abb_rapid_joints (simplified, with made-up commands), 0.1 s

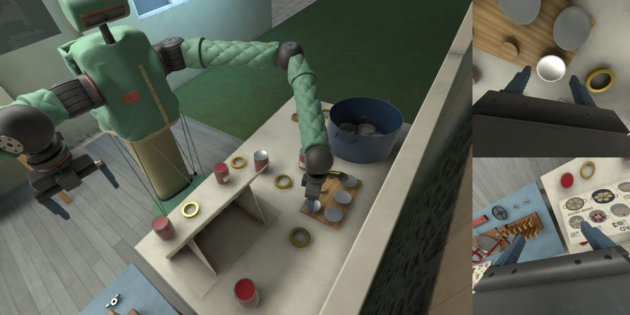R joints 117 63 -99 115 -73 98 -128, 655 -345 1204, 0 0 -100, 0 100 0, 110. L joints 88 36 -104 80 91 -75 68, 904 224 847, 0 0 -100, 40 -92 0, 76. Torso joints 656. Base. Camera 1180 -261 1621, -60 40 -70, 66 74 -14
T_ROB_R: MoveAbsJ [117.2,63.4,-99.5,115.1,-72.8,98.3,-128.0], v10, fine, tool0;
T_ROB_R: g_MoveTo 110.0;
T_ROB_L: MoveAbsJ [88.1,36.3,-103.8,80.3,90.8,-74.8,67.7], v10, fine, tool0;
T_ROB_L: g_MoveTo 76.3;
Set_torso [656.1];
Set_base [0.0,0.0,0.0];

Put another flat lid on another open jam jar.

T_ROB_L: MoveAbsJ [86.7,35.9,-103.8,79.6,89.9,-73.9,67.6], v150, fine, tool0;
Set_base [-0.1,0.1,0.0];
